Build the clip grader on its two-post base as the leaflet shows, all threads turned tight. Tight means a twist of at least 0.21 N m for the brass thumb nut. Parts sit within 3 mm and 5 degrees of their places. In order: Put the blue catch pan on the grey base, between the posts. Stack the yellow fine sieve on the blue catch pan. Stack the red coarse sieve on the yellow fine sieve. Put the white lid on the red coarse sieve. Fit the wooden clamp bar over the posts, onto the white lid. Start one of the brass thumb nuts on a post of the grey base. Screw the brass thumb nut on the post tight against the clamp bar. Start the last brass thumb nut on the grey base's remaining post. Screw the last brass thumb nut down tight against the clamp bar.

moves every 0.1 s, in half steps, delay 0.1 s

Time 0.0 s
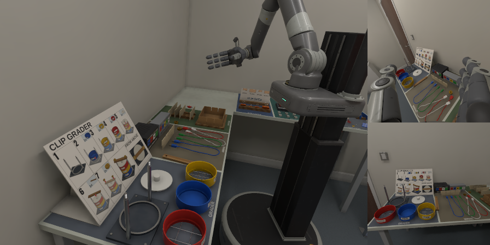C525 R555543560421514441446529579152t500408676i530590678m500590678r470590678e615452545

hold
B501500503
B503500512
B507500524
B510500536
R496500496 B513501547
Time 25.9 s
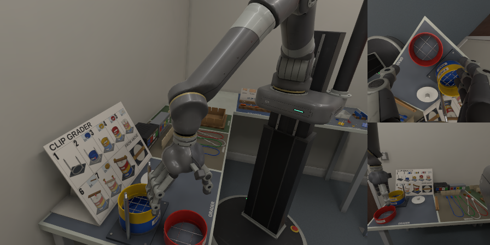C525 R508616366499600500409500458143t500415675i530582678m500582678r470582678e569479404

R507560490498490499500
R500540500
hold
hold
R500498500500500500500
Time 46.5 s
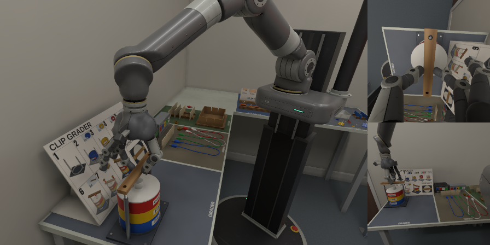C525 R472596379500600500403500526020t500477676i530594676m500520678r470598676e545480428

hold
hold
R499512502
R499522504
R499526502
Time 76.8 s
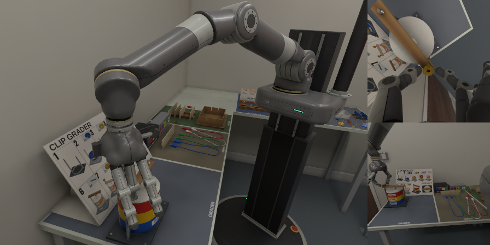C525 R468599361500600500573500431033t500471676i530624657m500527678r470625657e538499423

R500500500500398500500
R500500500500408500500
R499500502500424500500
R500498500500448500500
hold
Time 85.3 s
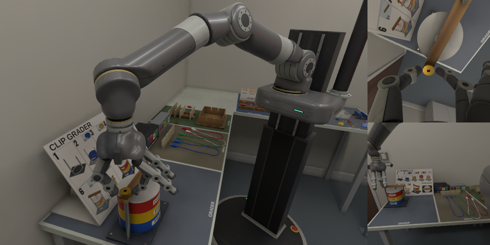C525 R468600361500600500599500514033t500471676i530624657m500527678r470625657e536500425

hold
Rt500501500m500499500
Rt500505500m500495500
R502500501500504500500
R502500501500506500500t500505500m500495500
R500500500500512500500t500501500m500498500
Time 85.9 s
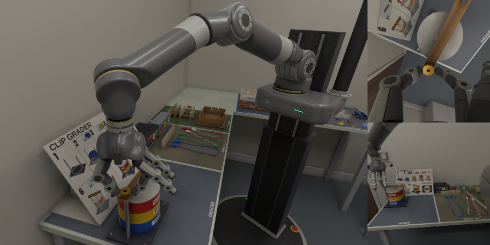C525 R468600361500600500599500511027t500473676i530624657m500524679r470625657e536499425

R500500500500530500500t500505498i500498502m500493497r500498502
R500500500500552500500t500508497i500493506m500488495r500493506
R500500500500574500500t500510496m500485494
R500498500500592500500i500492506m500486495r500492506
R502498501500600500500t500510497i500492506r500492506
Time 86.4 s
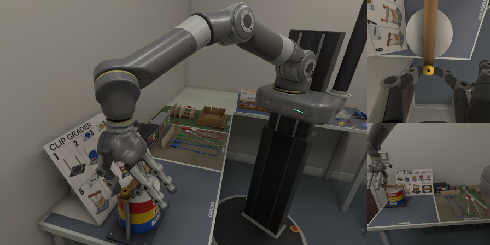C525 R468600361500600500589500455024t500474675i530618663m500522678r470618663e537499423

R502498501500602500500i500492506m500486495r500492506
R502498501500602500500i500492505r500492505
R502498501500602500500i500492505r500492505
R502498501500602500500i500492505r500492505
R502498501500602500500i500492505r500492505
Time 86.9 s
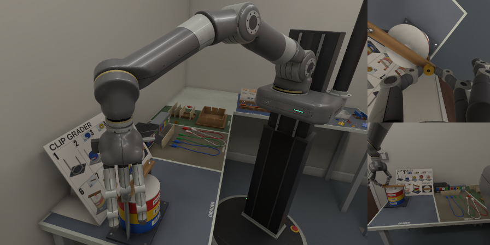C525 R467600361500600500501500400024t500475676i530605672m500522678r470605672e540498419

R503498499500600500500i500492504r500492505
R503498499500600500500
R503500499500602500500
R503500499500602500500i500496501r500499500
R503498499500602500500
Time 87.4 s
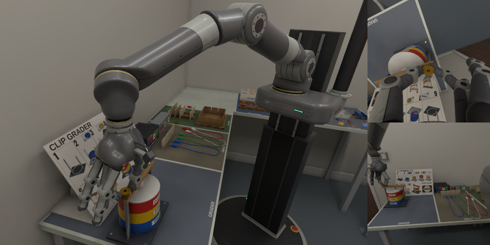C525 R467600361500600500423500436024t500475676i530597675m500522678r470598676e543498415

R503498499498602499500
R501500498498600499500r500498500
R501498498500600500500
R501498498500602500500r500497501
R501500498500602500500
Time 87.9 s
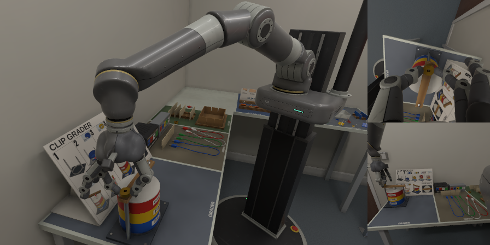C525 R468600361500600500404500529024t500475676i530594676m500523678r470595676e547499411

R501498498500602500500
R501498498500602500500
R501500498500602500500
R500500500502602501500
R500500500502604501500
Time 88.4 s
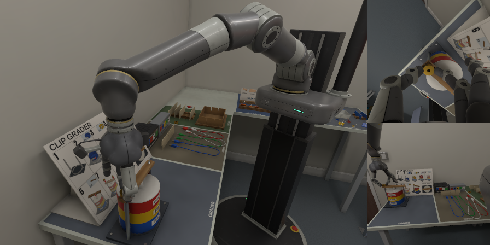C525 R468600361500600500472500596024t500475676i530594676m500523678r470594676e551501406

R500500500500606500500
R500498500500608500500
R500500500500608500500
R500500500502604501500
R500498500502588501500
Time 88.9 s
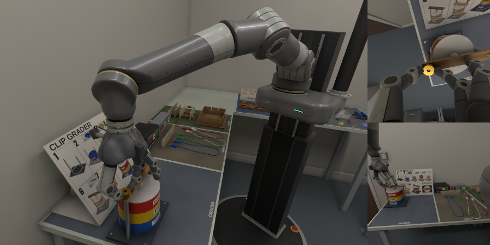C525 R468600361500600500568500573024t500475676i530594676m500523678r470594676e554504401

R500500500500566500500
R500500500500536500500
R500498500500512500500
hold
hold
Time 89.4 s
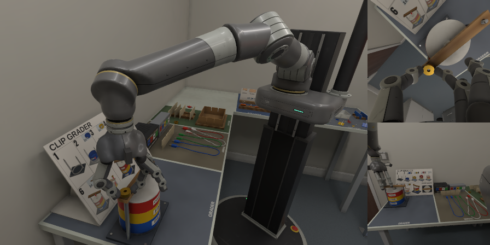C525 R468600361500600500588500548024t500475676i530594676m500523678r470594676e555506400

R502500501500498500500t500507498m500489497
R502500501500494500500t500502499m500496499
R500498500500486500500t500499500m500501500
R500500500500476500500t500498500m500502500
R499500502500454500500t500497500m500503500
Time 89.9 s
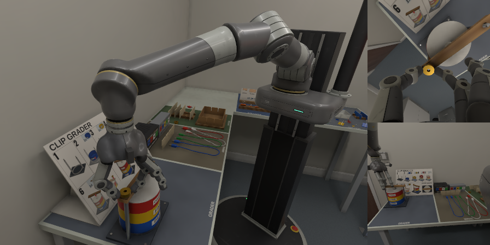C525 R468600361500600500582500557027t500474676i530594676m500524678r470594676e555505400

R499500502500430500500
R499500502500414500500i500509496r500509496
R501500503500404500500i500519490m500501500r500517491
R501498498500398500500m500501500r500517491
R500498500500398500500i500516490r500516489
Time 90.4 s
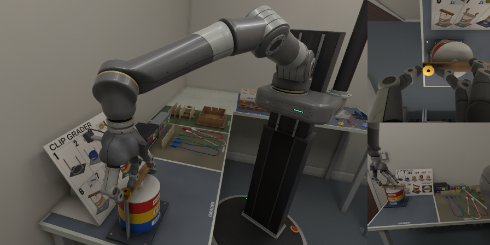C525 R468600361499600500512500599032t500471676i530609668m500526678r470609669e552502404

R500500500498398499500i500513490r500514490
R500500500498398499500i500510492r500511491
R500498500500398500500i500507494r500507494
R500498500500400500500
R500500500500398500500r500505496
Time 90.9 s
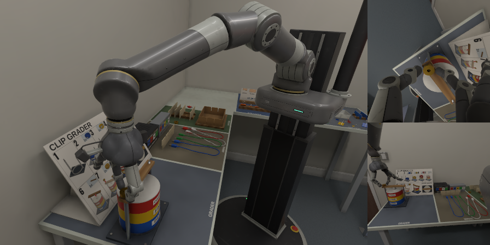C525 R468600361500600500423500564032t500471676i530623658m500527678r470620661e548499409

R499500502500398500500i500501499r500505496
R500498500500400500500
R500498500500400500500
R500500500500398500500
R500500500500398500500
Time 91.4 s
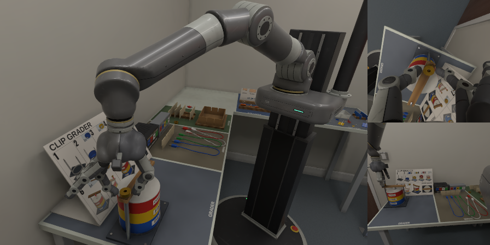C525 R468600361500600500404500471032t500471676i530624657m500527678r470623658e545498414

R500500500500398500500
R500500500501398498500
R500500500501400498500
R500502500500400500500
R502500501500398500500
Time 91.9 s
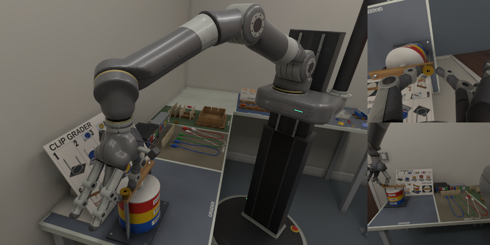C525 R468600361500600500472500404032t500471676i530624657m500527678r470623658e541498418

R502498501500398500500
R500500500500398500500
R500500500500398500500
R500500500500400500500
R500500500500400500500
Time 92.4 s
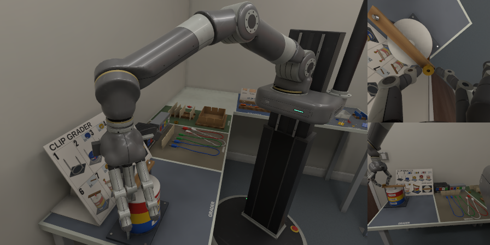C525 R468600361500600500565500424032t500471676i530624657m500527678r470623658e538498422

R500500500500398500500
R500500500500398500500
R500500500500408500500
R499500502500424500500
R500500500500450500500
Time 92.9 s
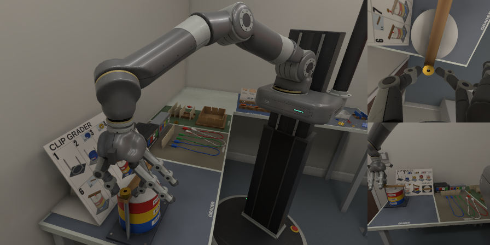C525 R468600361500600500600500509032t500471676i530624657m500527678r470623658e536499425

R501500498500480500500
hold
hold
Rt500501500m500499500
Rt500505500m500495500
R500500500500502500500
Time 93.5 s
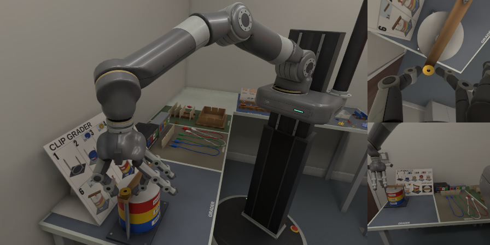C525 R468600361500600500599500513030t500472676i530624657m500526678r470623658e536499425

R499500502500506500500t500505500m500495500
R502500501500512500500t500501500m500499500
R502500501500530500500t500503499i500498502m500494498r500500499
R500500500500552500500t500507498i500494505m500489496r500496503
R500498500500574500500t500510497i500493506m500486495r500493506
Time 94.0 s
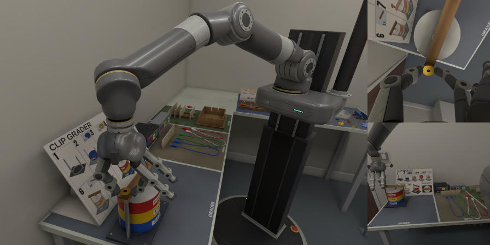C525 R468600361500600500599500489024t500475676i530622659m500522678r470620661e536499424

R500498500500590500500i500492506r500493506
R500498500500598500500t500510496i500492506m500486495r500494504
R500498500500600500500i500492506r500495504
R500498500500598500500t500510497i500492505r500495503
R500498500500598500500i500492505r500494504
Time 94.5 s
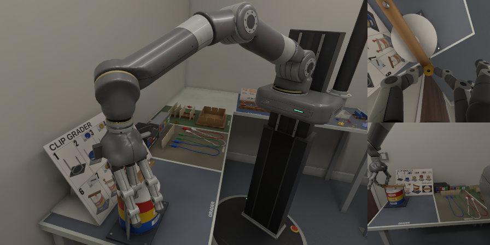C525 R468600361500600500551500414022t500476675i530611668m500522678r470610669e539498421

R501498498500600500500i500492505r500495503
R502498501500600500500i500492505r500495503
R502498501500598500500i500492504
R500500500500598500500i500493504r500497501
R500500500500600500500
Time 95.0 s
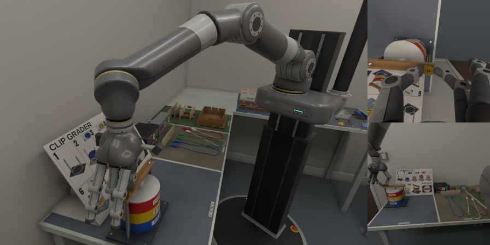C525 R467600361500600500458500409022t500476676i530599674m500522678r470603673e542498417

R502498501500602500500i500496502r500497501
R502500501500604500500r500495502
R500500500500604500500
R500498500500594500500r500495502
R500498500500578500500
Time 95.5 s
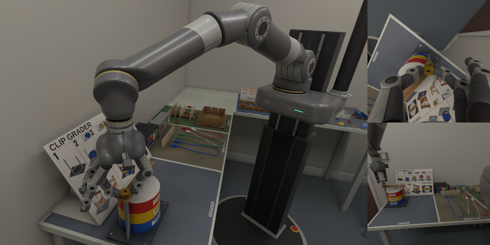C525 R468600361500600500401500484022t500476676i530595676m500522678r470597675e545499413

R500500500500552500500
R500498500499522502500
hold
R500500500
hold
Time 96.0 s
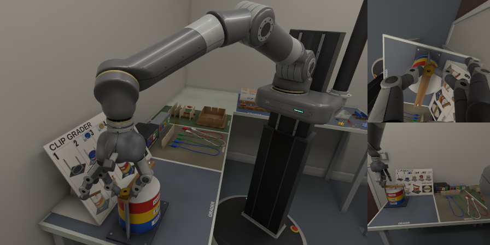C525 R468600361500600499400500506023t500476676i530595676m500522678r470595676e546498412

Rt500505499m500492498
R500500500500500500500t500499500m500499500
R500500500500492500500t500498500m500501500
R500500500500478500500t500497500m500503500
R500502500500468500500t500497500m500504500
R500506500500464500500
R500506500500470500500t500498500i500511494m500502500r500511494
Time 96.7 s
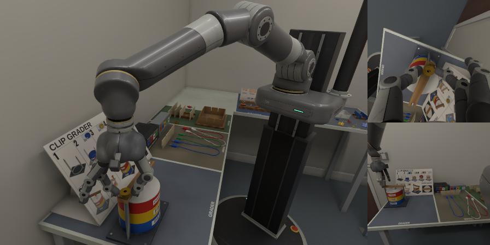C525 R468601361500600499401500484031t500472676i530595676m500526678r470595676e545498413

Ri500518490r500517491
Ri500523486r500517490
Ri500518488r500515490
Ri500512491r500513490
Rt500506500i500507493m500494500r500511491
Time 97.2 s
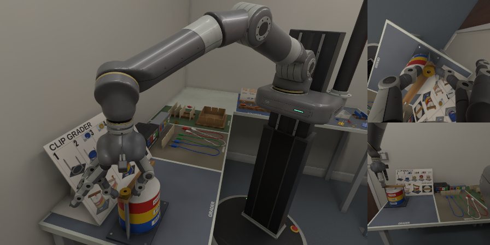C525 R468601361500600499402500478033t500471676i530619662m500527678r470615664e545498413

hold
Rt500506500
Rt500501499m500499499
Rt500509496i500503497m500485494r500498502
Rt500518493i500499500m500472488r500496504
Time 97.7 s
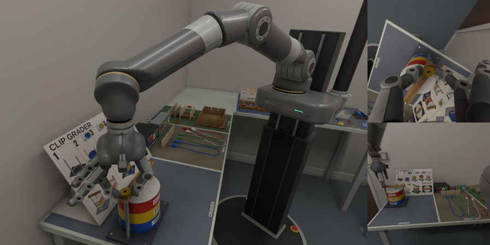C525 R468601361500600499402500478024t500475676i530619662m500523678r470624657e545498413

Rt500525489i500496503m500463482r500493506
Ri500495504r500492506
R502498501500510500500i500496503r500492506
R502498501500528500500i500497502r500492506
R500498500501546498500r500492505
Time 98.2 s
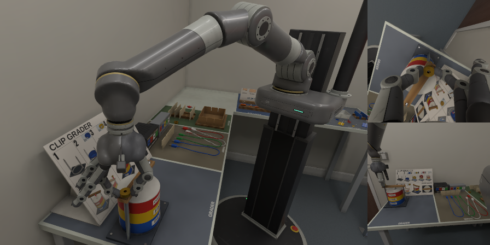C525 R468601361500600499401500488021t500477675i530609669m500521677r470613666e545498413

R500498500501556498500i500499500r500492505
R500498500500554500500i500501499r500492505
R501498503500546500500r500492505
R502498501500532500500r500492505
Rr500492504
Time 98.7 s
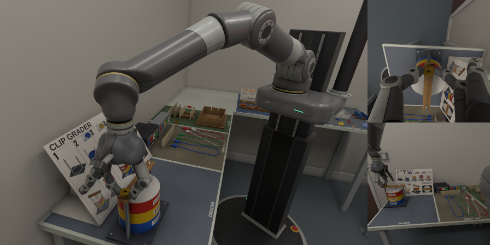C525 R468601361500600500405500531021t500477675i530603673m500521677r470601673e547499410

R500498500500506500500
hold
Rr500498501
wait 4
R500496500t500512496i500502499m500481493
R500494500t500501500i500501500m500499500
Rt500499500m500501500
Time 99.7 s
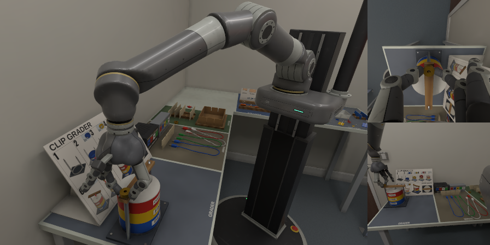C525 R468601361500600500405500532023t500476676i530604673m500522678r470595676e547499410

Rt500498500m500502500
Rt500497499i500499501m500503499
Rt500492499i500506496m500507499r500509496
Rt500491500i500513491m500508500r500517491
Rt500494500i500511492m500506500r500522486
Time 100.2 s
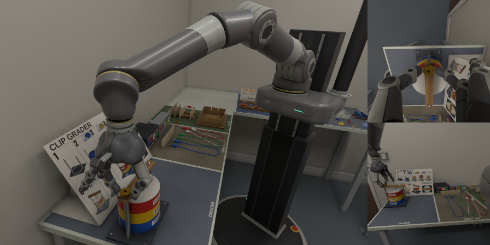C525 R468600361500600500406500533037t500469675i530608670m500529677r470603673e547499410

R502502501i500511492r500519487
Ri500510492m500501500r500513490
Ri500509493r500508494
hold
Ri500503497r500502498
hold
